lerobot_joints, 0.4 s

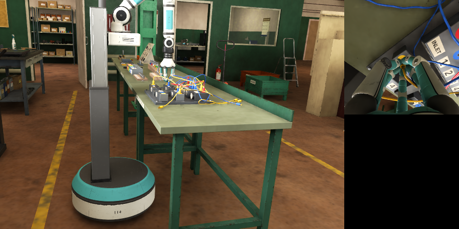R joints 12 40 139 -4 2 83, 361 -65 953, 0 0 -100, -2 -100 0, 8, tips 0 -12 147, 15 -7 148, 9 10 149, -3 10 147, -9 -2 145. Torso joints 893. Base. Camera -137 -2013 1259, 26 93 -26, 97 -26 4
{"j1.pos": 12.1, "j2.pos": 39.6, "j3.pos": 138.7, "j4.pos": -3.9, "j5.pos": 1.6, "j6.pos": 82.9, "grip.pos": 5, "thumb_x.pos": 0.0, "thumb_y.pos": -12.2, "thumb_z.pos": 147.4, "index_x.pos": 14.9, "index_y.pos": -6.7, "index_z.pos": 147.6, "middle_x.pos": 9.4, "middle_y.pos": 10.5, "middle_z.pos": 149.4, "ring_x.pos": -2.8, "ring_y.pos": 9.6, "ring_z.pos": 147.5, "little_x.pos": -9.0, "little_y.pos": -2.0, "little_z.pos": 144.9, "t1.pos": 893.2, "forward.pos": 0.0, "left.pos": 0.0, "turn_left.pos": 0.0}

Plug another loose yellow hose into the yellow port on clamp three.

{"j1.pos": 12.4, "j2.pos": 39.6, "j3.pos": 138.3, "j4.pos": -3.7, "j5.pos": 2.2, "j6.pos": 82.3, "grip.pos": 7, "thumb_x.pos": 0.0, "thumb_y.pos": -13.6, "thumb_z.pos": 146.4, "index_x.pos": 15.9, "index_y.pos": -6.7, "index_z.pos": 147.6, "middle_x.pos": 9.4, "middle_y.pos": 11.5, "middle_z.pos": 149.4, "ring_x.pos": -2.8, "ring_y.pos": 10.6, "ring_z.pos": 147.5, "little_x.pos": -10.0, "little_y.pos": -2.0, "little_z.pos": 144.9, "t1.pos": 893.1, "forward.pos": 0.0, "left.pos": 0.0, "turn_left.pos": 0.0}
